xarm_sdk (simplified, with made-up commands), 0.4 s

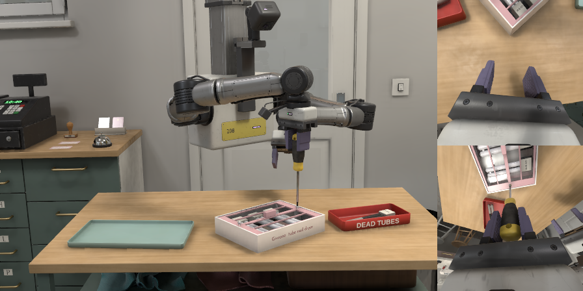R 654 -235 222, 0 0 -100, -100 -4 0, 31. L 483 -132 126, 42 -49 -76, -76 -65 0, 56. Base. Camera 1676 -1148 496, -82 53 -19, 55 84 -3
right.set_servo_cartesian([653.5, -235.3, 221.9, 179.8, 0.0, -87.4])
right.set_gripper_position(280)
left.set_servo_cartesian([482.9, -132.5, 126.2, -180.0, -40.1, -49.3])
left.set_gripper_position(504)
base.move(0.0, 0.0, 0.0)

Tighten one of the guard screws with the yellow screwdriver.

right.set_servo_cartesian([653.6, -235.7, 219.9, 179.8, 0.0, -131.2])
right.set_gripper_position(194)
left.set_servo_cartesian([482.7, -132.3, 126.1, -180.0, -40.1, -49.3])
base.move(-0.1, 0.0, 0.0)
